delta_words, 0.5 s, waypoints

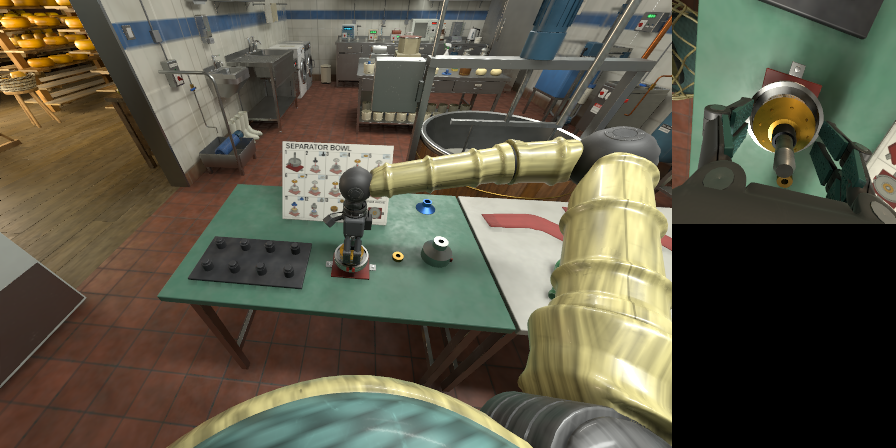R 50 560 500, 0 100 0, 9 0 100, 84. Head -16 42. Camera 652, 0 68 74, 100 0 0

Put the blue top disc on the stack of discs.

R right 10 up 60 away 10 ccw 9 close 26
